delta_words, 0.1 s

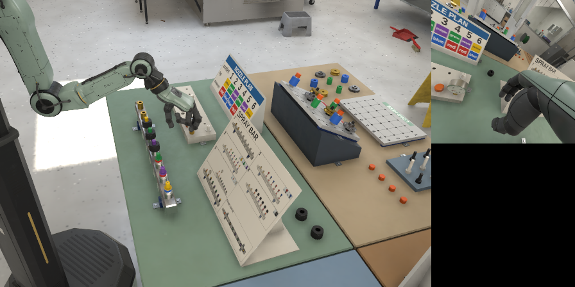R -98 815 1159, -2 100 -2, 100 2 -9, 54, tips 20 20 149, 31 92 150, 9 92 150, -13 48 80. Base. Camera 977, 2 61 79, 100 -3 0

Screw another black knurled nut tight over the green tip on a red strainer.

R right 45 down 11 away 17 ccw 1 open 1t500500500i500500500m500500500r500500499 B500500500
